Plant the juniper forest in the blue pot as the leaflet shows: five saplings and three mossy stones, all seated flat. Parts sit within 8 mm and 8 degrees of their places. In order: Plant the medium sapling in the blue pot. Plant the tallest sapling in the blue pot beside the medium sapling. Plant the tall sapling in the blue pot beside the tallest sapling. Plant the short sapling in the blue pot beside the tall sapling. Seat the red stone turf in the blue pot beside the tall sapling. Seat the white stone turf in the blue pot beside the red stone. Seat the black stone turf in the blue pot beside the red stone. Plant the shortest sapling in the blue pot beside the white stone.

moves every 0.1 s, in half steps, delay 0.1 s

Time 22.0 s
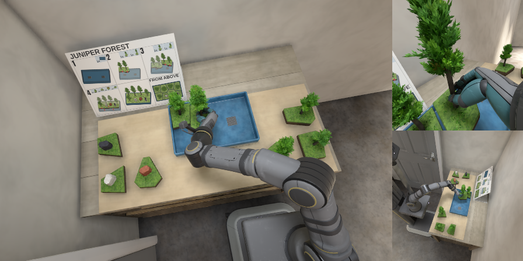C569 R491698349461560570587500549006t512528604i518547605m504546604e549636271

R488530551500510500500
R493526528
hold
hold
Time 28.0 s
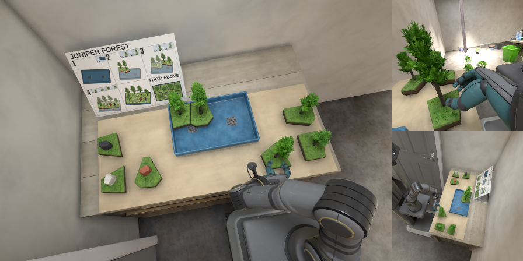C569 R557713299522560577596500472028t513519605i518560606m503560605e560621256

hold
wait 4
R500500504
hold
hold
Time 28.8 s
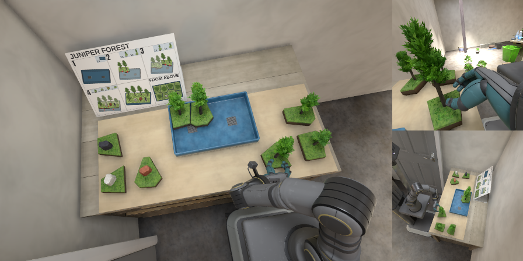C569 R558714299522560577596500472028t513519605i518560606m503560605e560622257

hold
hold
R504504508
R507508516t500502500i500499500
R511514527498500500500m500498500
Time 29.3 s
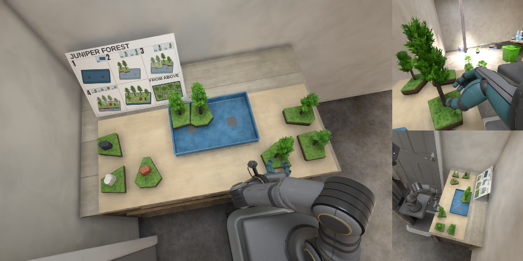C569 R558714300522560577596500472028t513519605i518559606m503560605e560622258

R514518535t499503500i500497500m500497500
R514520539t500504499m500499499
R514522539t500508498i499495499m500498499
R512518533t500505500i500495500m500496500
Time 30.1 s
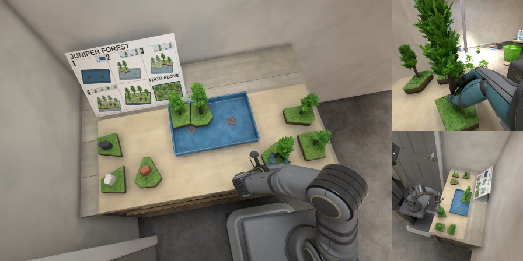C569 R561719309522560577596500472012t513527605i518550605m503553605e560625264

Rt500505500i500495500m500495500
Rt500499500i500496500m500495500
Ri500500499m500495500
Rt500506498i500496498m500499499
Rt501514496i499493497m500499498
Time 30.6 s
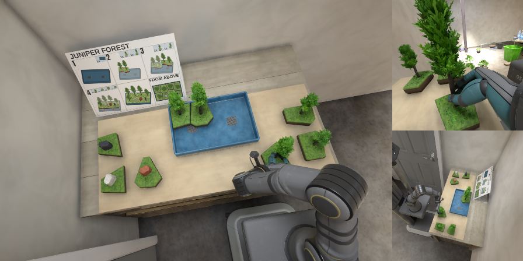C569 R561719309522560577596500472008t513527605i518548605m503547606e560626264

R500494502t501519494i499490497m500498498
R502488502i499490496m500496498
R502478500i499489496
R502470500m501495498
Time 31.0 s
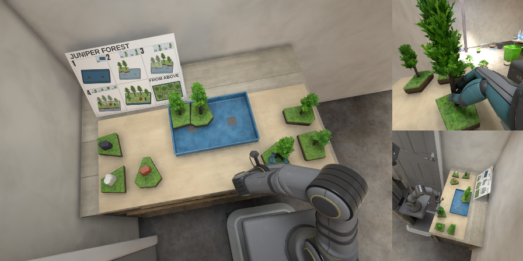C569 R561719309522560577596500472005t512531604i518547605m503549605e561625263

R502468500
R500470500
R500478500
hold
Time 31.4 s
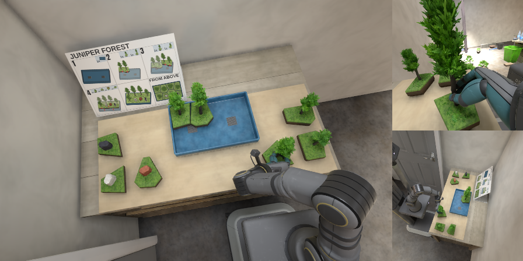C569 R561714309522560577596500472005t512530604i517547605m504549605e562622259

hold
hold
hold
R496478508500498498500t504515494m500494497
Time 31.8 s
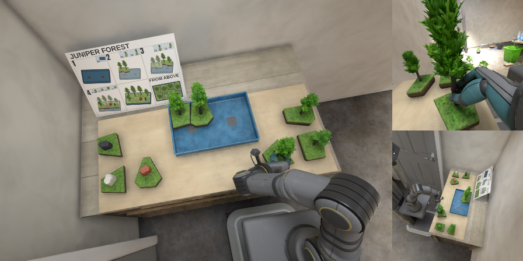C569 R560713309522560577596500472005t512530604i517547605m504549605e562622258

R487456517500494498500
R472440533500484500500
R458438548500474500500
R449444561500462500500
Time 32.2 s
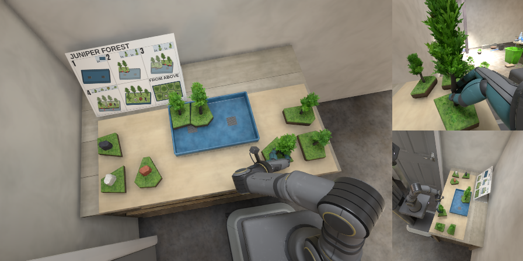C569 R558708311520560577597500476005t513530604i517547606m503549605e564620254

R443452567500454500500
R441460569500450500500
R441464571500450500500
R441468571500450500500
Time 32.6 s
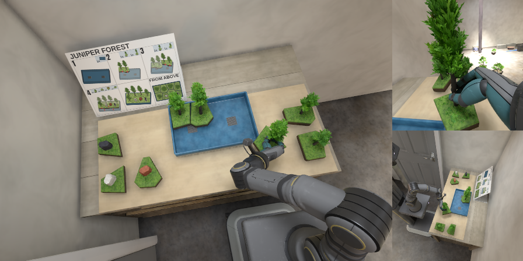C569 R549701321502561580600500498005t513531604i517547606m503549605e565618250

R439472571500450500500
R439474571500448500500
R439476573500448500500
R439480573502448500500
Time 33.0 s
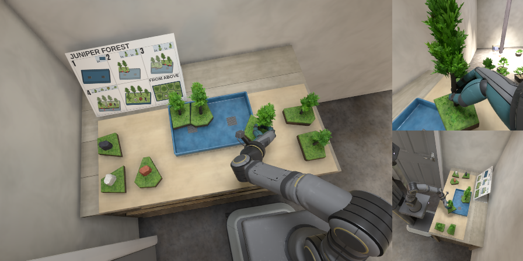C569 R539697332482561577597500524005t513531604i517547606m503549605e566618250

R440482575502448500500
R438486575500448502500
R438490575500448502500
R438496575500450502500e510518544
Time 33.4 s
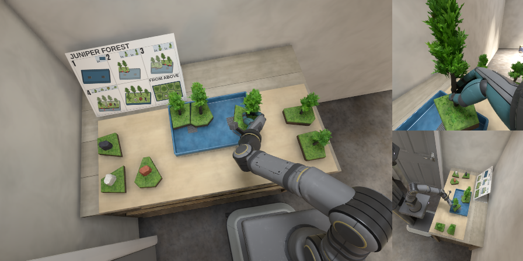C569 R529694343462561570588499548005t513531604i517547606m503549605e567619253

R438502575500450500500
R438510575500450500500
R439518573500450500500
R441528569500456502500
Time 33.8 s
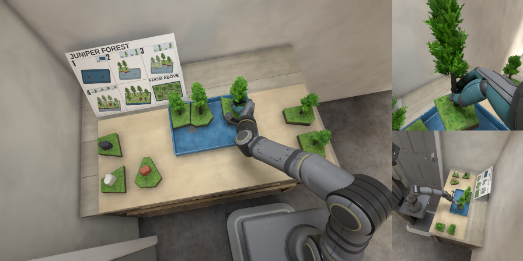C569 R519695354445561558572499569005t513531604i517547606m503549605e568623261

R449538563500464502500
R460546548500476502500
R473548531t502515495m500495498
R487538517
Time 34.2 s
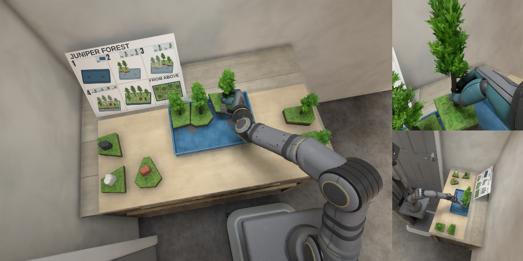C569 R511699362436561547559499580005t513531604i517547606m503549605e568628269

hold
R500510502500498500500
hold
hold
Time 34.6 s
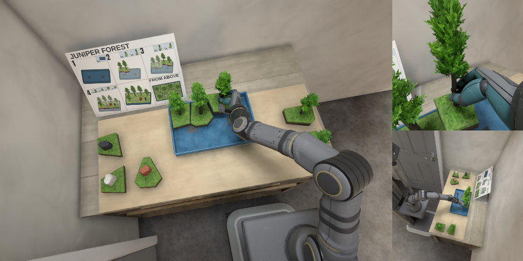C569 R509704364435560546557499582005t513531604i517547606m503549605e568631273

hold
hold
R502500502500498500500
R504502502500496500500
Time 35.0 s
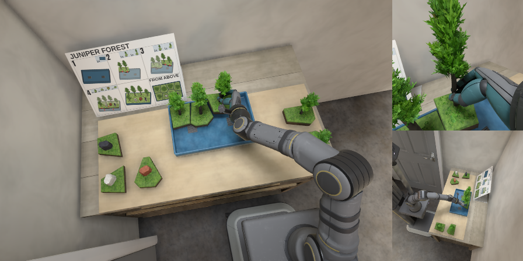C569 R510704364435561545557499582005t513531604i517547606m503549605e568631273

R504502502500494500500
R504504502500494500500
R504510502
R504516502
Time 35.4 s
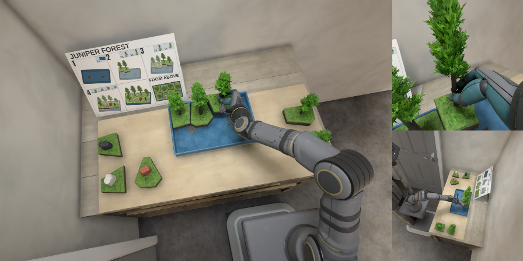C569 R510705364434561544554499584005t513531604i517547606m503549605e569632274

R504520500500498502500
R504522500
R504524498
R504524500
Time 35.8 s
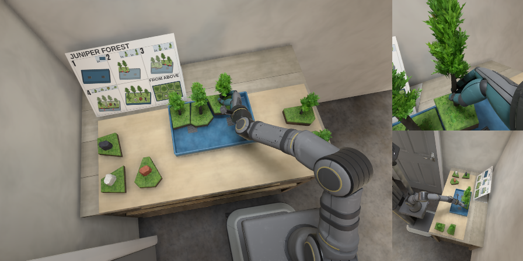C569 R510708364433560543554500584005t513531604i517547606m503549605e570633276

R502524500
R502524502
R500522502
R498520502500500498500
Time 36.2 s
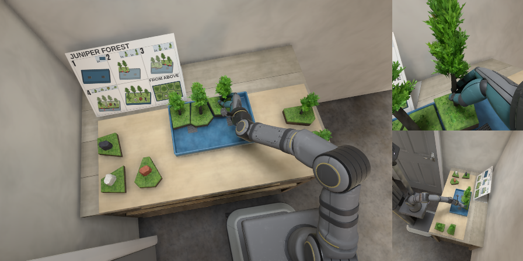C569 R510712364433560543553500585005t513531604i517547606m503549605e570636278

R492518502500500494500
R488514503500500492500
R488510503498500492500
hold
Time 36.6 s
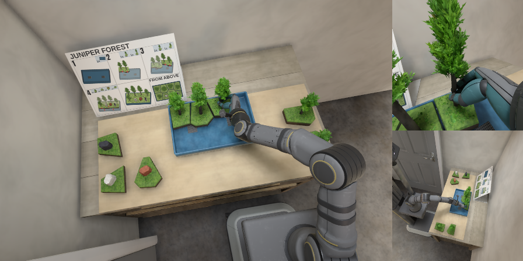C569 R509715365434562543553498585005t513531604i517547606m503549605e568637279

hold
hold
hold
hold
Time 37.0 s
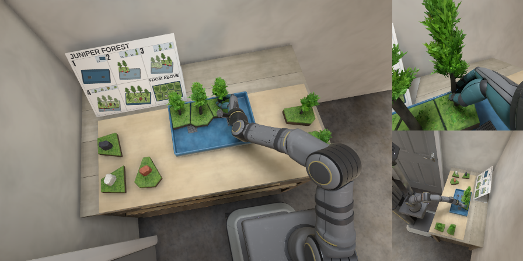C569 R508716365435563542553498585005t513530604i517547606m503549605e567637279

R500502500t500507498i500494498m500497499
Rt499500500i500499500m500500501
Rt500499500i500501500m500501500
Rt500499500i500502500m500502500
R502500500t500498499i500502499m500503499
R508496498t500501500i500499500m500500499
R524486491t500496500i499505500m500505500
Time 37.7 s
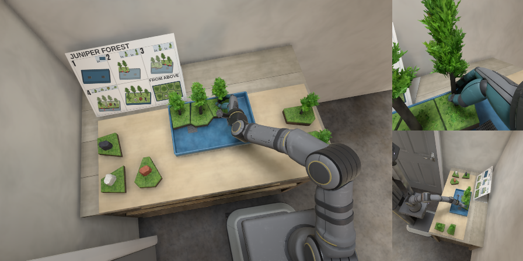C569 R508716365435564542553498585010t513528604i518549605m503551605e567637279

R543474486t500491500i500510500m500509500
R574462490498502494500t500490500
R598452503493502488500t500494500
R619448516489502481500
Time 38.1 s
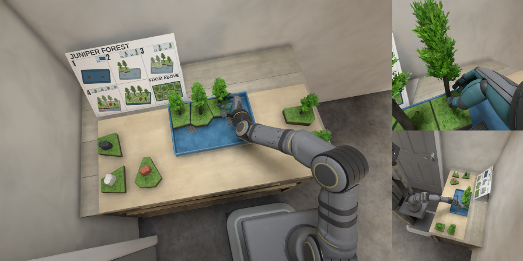C569 R515712363436564542554498584026t513520605i517558605m503559605e571632275

R632446528485500477500m501500501
R638446533485494479500
R640444535487488483500
R644448535491482488500
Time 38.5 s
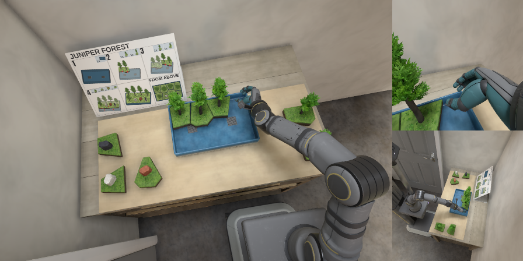C569 R534705367443574537553498585028t513519605i517559605m504560606e573626267

R646450535496478496500
R650454533500476502500
R654456531504474508500
R655458526506472510500e620532496
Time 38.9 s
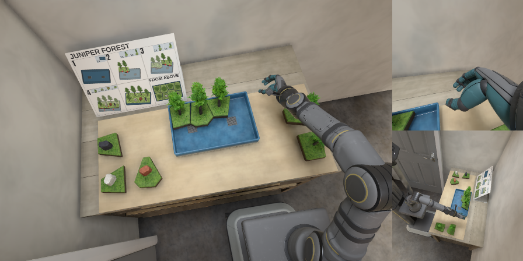C569 R555698372442576529543499590028t513519605i517559605m504559606e587627266

R657462520507472514500e608540499
R657472510507472516500
R656486500505474518500
R653504482505474518500
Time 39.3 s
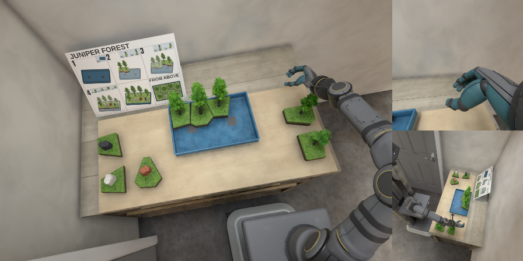C569 R578693374433571522530499595028t513519605i517559605m504559606e603633266

R647524467503472516500
R634546447503472516500
R617564432501472514500
R590580423501474514500
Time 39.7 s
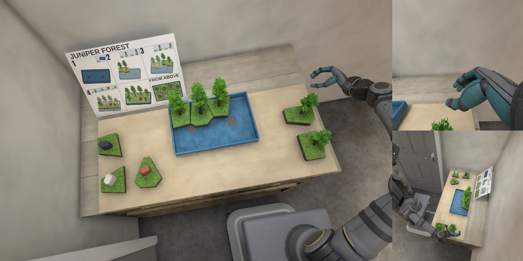C569 R599696369425565513516499599028t513519605i517559605m504559606e615643265

R562588421500478510500
R523590433500482508500
R487584449500488506500
R464570468
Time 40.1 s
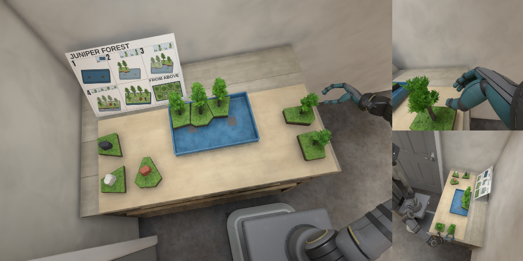C569 R608709357421561504505499600028t513519605i517559605m504559606e622650263

R455552482498496502500
R464532492
hold
hold
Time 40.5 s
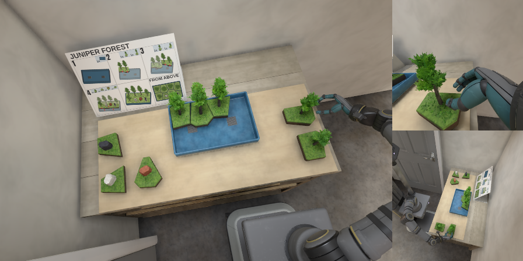C569 R603717354420560502503500600028t513519605i517559605m504559606e623651262

R494502500
hold
R498500500
hold
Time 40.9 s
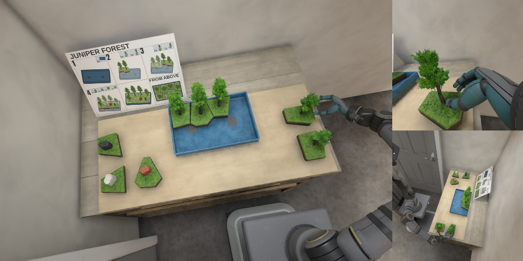C569 R602717354420560502502500600028t513519605i517559605m504559606e623651262

hold
R492504500
R482510501t500502500i500499500m500499500
R470516501502498500500
R462518502t500503500i500497500m500497500
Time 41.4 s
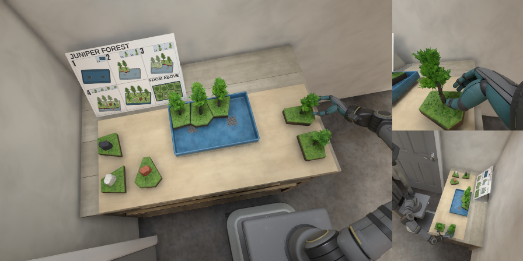C569 R600718354420560502502500600026t513520605i517559605m504559606e623651263

R458522502t500505499i500497499m500498499
R458522500t500502500i500498500m500497500
R466520500t500505500i500495500m500495500
R474514499i500496500
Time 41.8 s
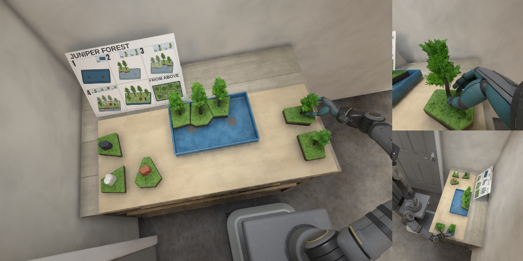C569 R594722354420560502502499600019t513524604i517556605m504555605e623652263

R484508501t500504500i500495500m500495500
Rt500504500i500495500m500494500
Rt500504500m500494500
Rt500504500i500495500m500494500
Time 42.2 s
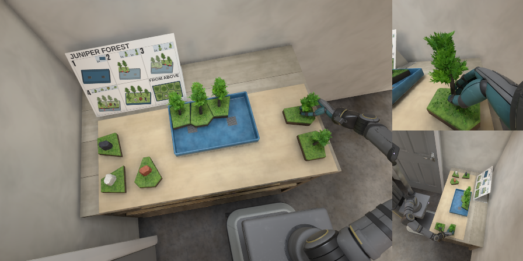C569 R592723354420560502502499600010t513528605i517550605m504550606e623653264

Rt499500500i500495500m500498500
Ri500495500m500500499
Rt500505498i500498499m500497498
Rt501512497i500496498m500495498
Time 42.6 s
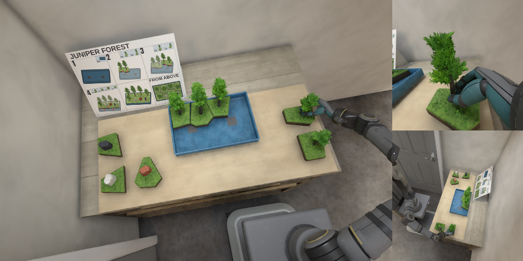C569 R592723355420560502502499600007t513528605i518546606m504548605e623653264

R500494500t502517494i499492496m500494497
R500488500t502518494i499491496m500494498
R500478500m500493497
R500468500t502516494
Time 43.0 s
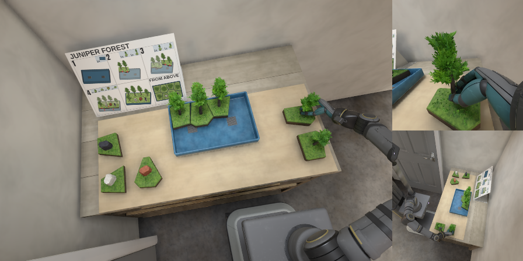C569 R592722354420560502502499600004t513530604i517546605m503547606e623652263

R500466500
R500468500
hold
hold
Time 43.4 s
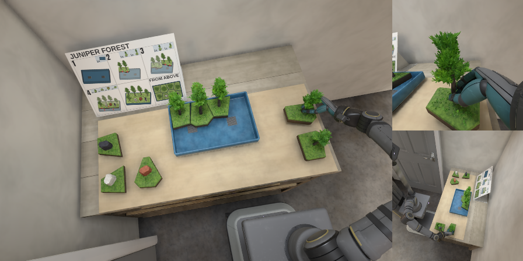C569 R592717354420560502502499600004t513530604i517546605m503547606e622649262

R500494500
hold
hold
R498474504500502498500
R494450510500506498500
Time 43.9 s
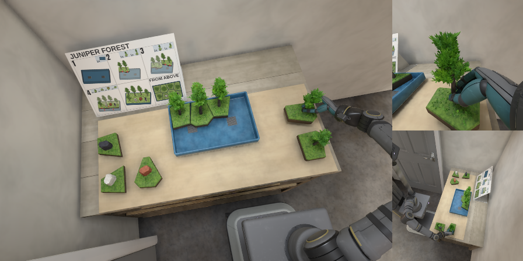C569 R592717354420560502502499600004t513530604i517546605m503547606e622648262

R487422523500516498500
R478410535498528498500
R470408546498538498500
R464414550498546498500
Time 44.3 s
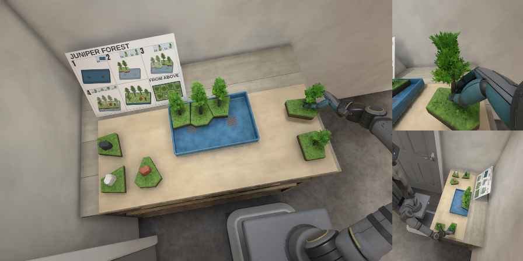C569 R590706358421561508510500599004t513530604i517546605m503547606e617640260

R460422550500548496500
R456428550500550496500
R448432549500552494500
R442436547498552496500
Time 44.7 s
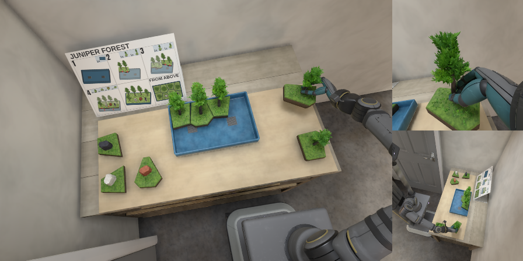C569 R584695366427562527534500594004t513530604i517546605m503547606e609632259

R432442541498552496500
R426448536498552496500
R415456526500552498500
R409464516502554500500e382466504
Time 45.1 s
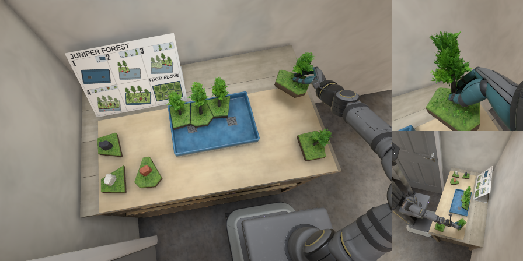C569 R575687373437565544558500582004t513530604i517546605m503547606e594625260

R406476503502554502500
R403490491502554502500
R403504479502552502500
R404516471502552502500
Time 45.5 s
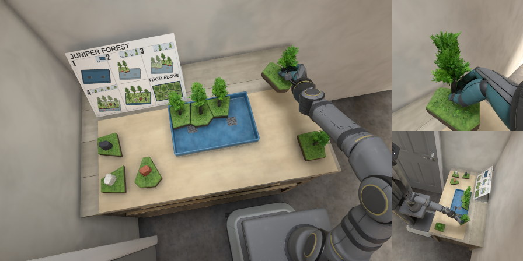C569 R561684375452564560578500563004t513530604i517546605m503547606e581622261

R406524465502552500500
R410530460504552500500t501515494m501492496
R414534458504552500500
R416540458504552502500
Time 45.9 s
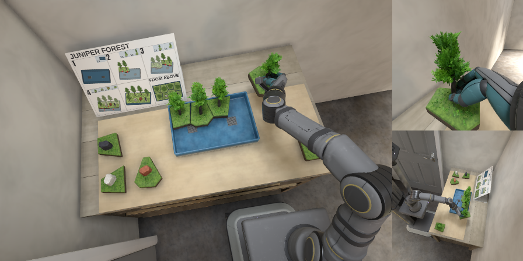C569 R548687371469562572592500540004t513530604i517546605m503547605e574625266

R422548460504552502500
R426558462504550500500
R436568465502544500500
R448574470502536498500
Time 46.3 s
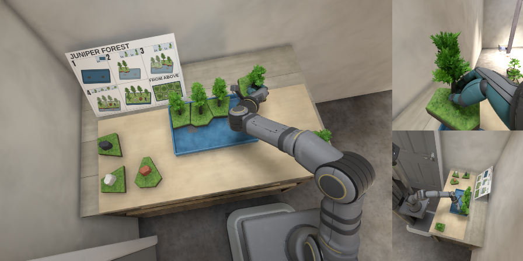C569 R536695365488561579599500514004t512530604i517546605m503547605e564634275

R465572478
R479564487500514500500
R492546492500506500500
hold
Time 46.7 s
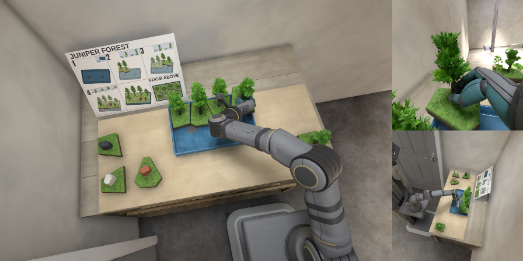C569 R531705362499560580600499501004t512530604i517546605m503547605e557641280

R500512498
hold
hold
hold
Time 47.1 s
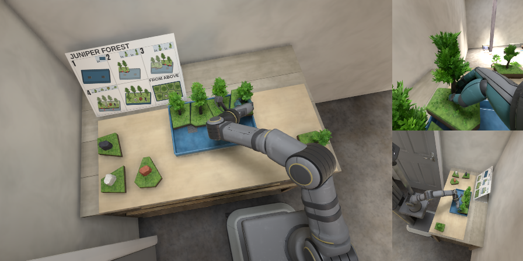C569 R530708362500560580600499501004t512530604i517546605m503547605e557642281

hold
hold
hold
R502496498
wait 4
R502498498500502500500
R504500496
R504502494500504500500
R504504492500504500500
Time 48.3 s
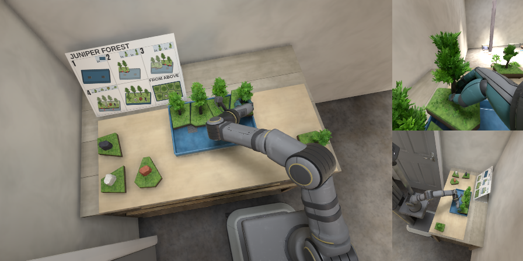C569 R530708361500560580600499500004t512530604i517546605m503547605e557642281

R502512494
R502518496
R500522498
R500522498
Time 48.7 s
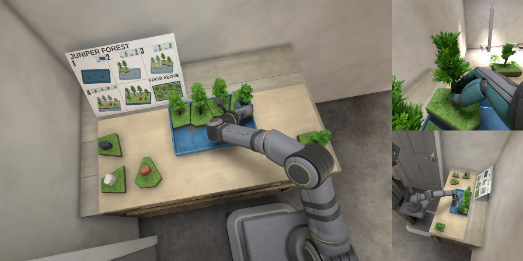C569 R531711360502560580600499499004t512530604i517546605m503547605e556643281

R500522498
R502522498
R504524498
R504524500
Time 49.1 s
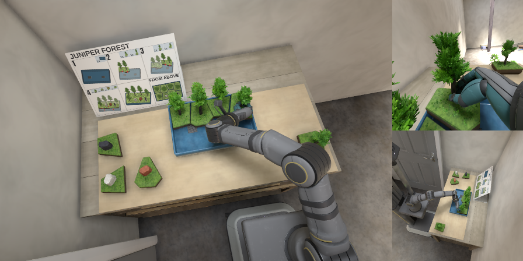C569 R530714360502560580600499498004t512530604i517546605m503547605e555645282

R504522500
R502518502
R502516504
R502514506
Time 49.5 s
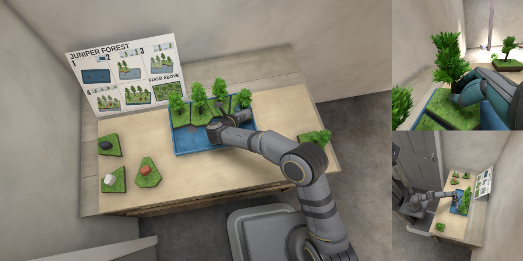C569 R531718360502560580600499499004t512530604i517546605m503547605e555647283

R502510506
hold
hold
hold
